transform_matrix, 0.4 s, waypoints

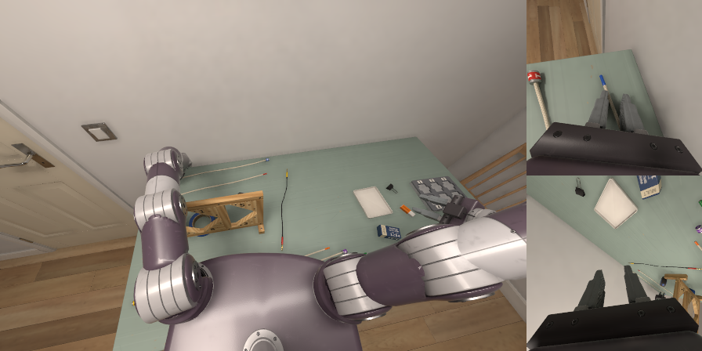R 295 -508 276, 69 30 -65, -70 49 -52, 36. L 576 488 21, 15 62 -77, 97 -23 0, 24. Base. Head 0 54. Camera 15 -1 821, 59 0 -81, 0 -100 0
right matrix: -0.162 -0.703 0.693 0.295 -0.819 0.488 0.303 -0.508 -0.551 -0.518 -0.655 0.276; gripper: 0.036
left matrix: 0.171 0.974 0.147 0.576 0.748 -0.225 0.624 0.488 0.641 0.003 -0.767 0.021; gripper: 0.024
base: 0.000 0.000 0.000
head: -0.001 0.943

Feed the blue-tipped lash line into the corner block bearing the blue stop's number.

right matrix: -0.162 -0.702 0.693 0.296 -0.819 0.487 0.303 -0.508 -0.550 -0.519 -0.654 0.275
left matrix: 0.172 0.974 0.149 0.576 0.742 -0.228 0.631 0.487 0.648 0.002 -0.762 0.017
base: 0.001 0.000 0.000
